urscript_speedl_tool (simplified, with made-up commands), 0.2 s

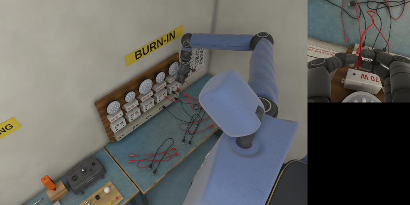R 128 1145 1275, -6 99 9, -61 4 -79, 5, tips 0 -14 158, 15 13 160, -15 13 161. Base. Camera 1424, -6 73 68, 100 8 0

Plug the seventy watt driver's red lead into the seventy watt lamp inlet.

speedl(in_tool([-0.014, -0.002, 0.003, 0.00, 0.00, 0.00]), a=5)
rq_move(255)
set_thumb([0.000, -0.010, 0.005])
set_index([0.000, 0.007, 0.003])
set_middle([0.000, 0.007, 0.006])
set_base([0.000, 0.000, 0.00])
